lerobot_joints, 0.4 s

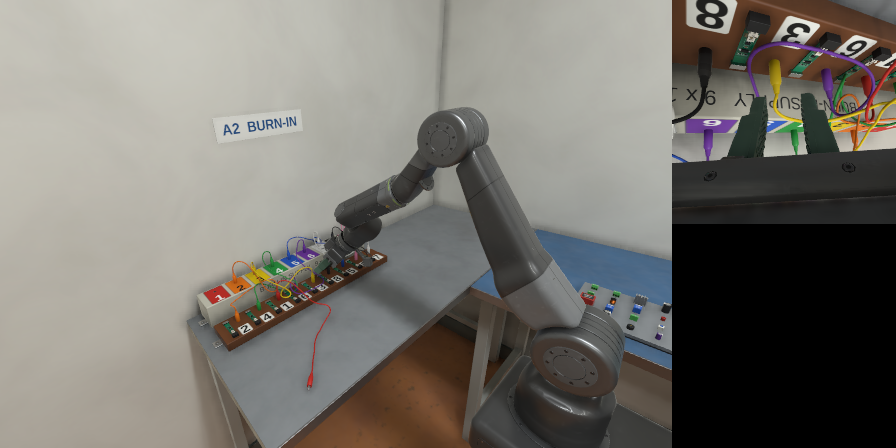R joints -5 43 77 46 26 -60, 715 82 893, 59 37 -72, -51 86 3, 28. Torso joints 390. Base. Camera 0 564 1406, 73 -57 -39, -64 -77 -7
{"j1.pos": -4.9, "j2.pos": 42.9, "j3.pos": 77.1, "j4.pos": 45.7, "j5.pos": 26.4, "j6.pos": -60.4, "grip.pos": 25, "t1.pos": 390.0, "forward.pos": 0.0, "left.pos": 0.0, "turn_left.pos": 0.0}

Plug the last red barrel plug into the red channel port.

{"j1.pos": -10.0, "j2.pos": 37.1, "j3.pos": 79.9, "j4.pos": 32.1, "j5.pos": 40.5, "j6.pos": -24.0, "grip.pos": 33, "t1.pos": 389.9, "forward.pos": -0.2, "left.pos": 0.1, "turn_left.pos": 0.0}
